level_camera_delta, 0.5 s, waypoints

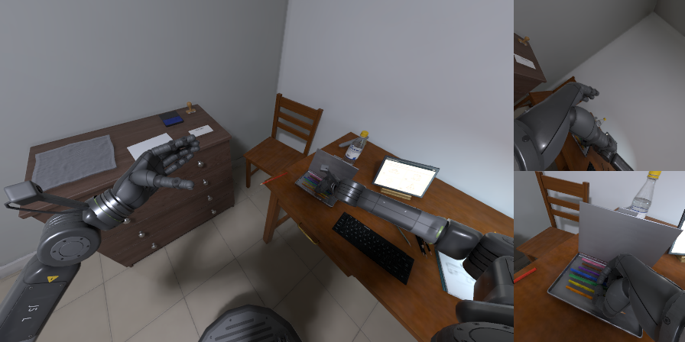R 290 582 460, -37 88 30, 63 0 78, 0, tips 17 36 106, 19 53 108, 6 44 68, -10 41 61, -21 40 55. L -124 240 248, 98 -15 16, 18 9 -98, 96, tips 15 12 123, 21 -106 124, 4 -106 125, -13 -107 122, -28 -104 102. Camera 590, 3 73 68, 100 -4 0

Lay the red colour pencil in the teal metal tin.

R500500500500500500506t501496500i499509500m500500503r500499503l500498503 L500500500500500500500
